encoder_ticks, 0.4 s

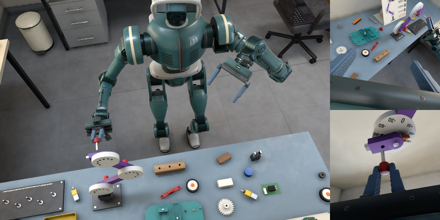R joints -11 31 18 115 24 12 13, 484 -406 326, 86 3 51, -3 100 0, 18. L joints 69 44 -23 125 -93 88 24, 418 116 451, 50 -66 -55, -76 -64 8, 110. Torso joints 419. Base. Camera 1014 -142 1308, -54 3 -84, 13 99 -5
1919,2406,2252,3362,2323,2181,2192,18,2836,2543,1781,3474,987,3048,2321,110,419,0,0,2048

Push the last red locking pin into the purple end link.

1944,2406,2240,3352,2321,2170,2188,0,2836,2543,1781,3474,987,3048,2321,110,419,0,0,2048
